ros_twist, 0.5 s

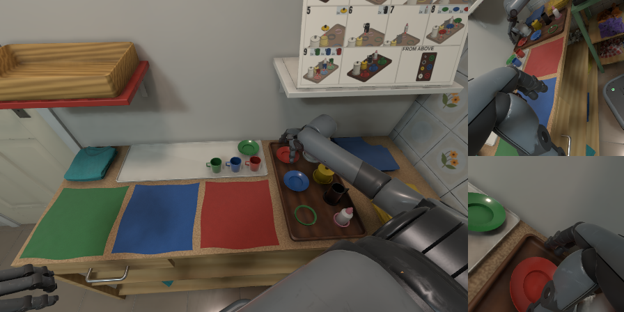R 526 -505 54, 2 13 -99, 93 -37 -3, 96, tips 17 -13 122, 29 106 123, 6 107 124, -13 40 66. L 312 280 238, 0 0 -100, -17 99 0, 96, tips 17 13 122, 29 -106 123, 6 -107 125, -18 -107 121. Base. Head -28 48. Camera 119 -37 660, 59 -31 -74, -47 -88 0

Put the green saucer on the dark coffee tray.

right_twist: {linear: {x: 0.084, y: 0.109, z: 0.016}, angular: {x: -0.30, y: 0.03, z: 0.37}}
right_gripper: {position: 0.095}
right_thumb: {thumb_x: 0.000, thumb_y: 0.000, thumb_z: 0.000}
right_index: {index_x: 0.000, index_y: 0.000, index_z: 0.000}
right_middle: {middle_x: 0.000, middle_y: 0.000, middle_z: 0.002}
right_ring: {ring_x: 0.000, ring_y: 0.000, ring_z: 0.000}
left_twist: {linear: {x: 0.000, y: 0.000, z: 0.000}, angular: {x: 0.00, y: 0.00, z: 0.00}}
left_gripper: {position: 0.096}
left_thumb: {thumb_x: 0.000, thumb_y: 0.000, thumb_z: 0.000}
left_index: {index_x: 0.000, index_y: 0.000, index_z: 0.000}
left_middle: {middle_x: 0.000, middle_y: 0.000, middle_z: 0.000}
left_ring: {ring_x: 0.000, ring_y: 0.000, ring_z: 0.000}
cmd_vel: {linear: {x: 0.000, y: 0.000}, angular: {z: 0.000}}
head: {pan: 0.00, tilt: 0.00}
